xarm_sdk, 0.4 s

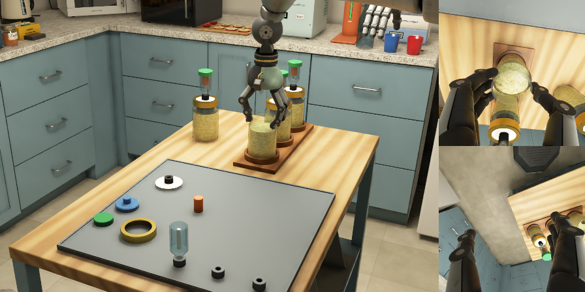R 492 -323 332, 0 0 -100, 0 100 0, 126, tips 0 -75 145, 23 74 147, 0 74 147, -23 74 147. L 626 49 128, 0 -1 -100, 94 35 0, 61, tips 0 39 145, 23 -32 147, 0 -39 147, -23 -32 147. Base. Camera -146 1094 615, 61 -68 -40, -74 -67 1
right.set_servo_cartesian([491.5, -323.0, 332.3, 179.9, -0.1, 180.0])
right.set_gripper_position(850)
right.move_thumb(0.0, -75.3, 145.1)
right.move_index(23.0, 73.6, 146.7)
right.move_middle(0.0, 73.6, 146.7)
right.move_ring(-23.0, 73.6, 146.7)
left.set_servo_cartesian([626.3, 49.2, 128.3, -179.8, 0.2, 110.7])
left.set_gripper_position(409)
left.move_thumb(0.0, 39.3, 144.7)
left.move_index(23.0, -32.3, 146.9)
left.move_middle(0.0, -39.1, 146.6)
left.move_ring(-23.0, -31.9, 146.9)
base.move(0.0, 0.0, 0.0)

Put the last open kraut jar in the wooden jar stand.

right.set_servo_cartesian([491.7, -323.1, 332.2, 180.0, -0.1, 180.0])
left.set_servo_cartesian([625.7, 49.3, 127.6, -179.9, 0.1, 110.7])
left.set_gripper_position(848)
left.move_thumb(0.0, 75.5, 145.6)
left.move_index(23.0, -96.3, 133.8)
left.move_middle(0.0, -69.1, 147.8)
left.move_ring(-23.0, -100.4, 131.2)
base.move(-0.1, 0.0, 0.0)
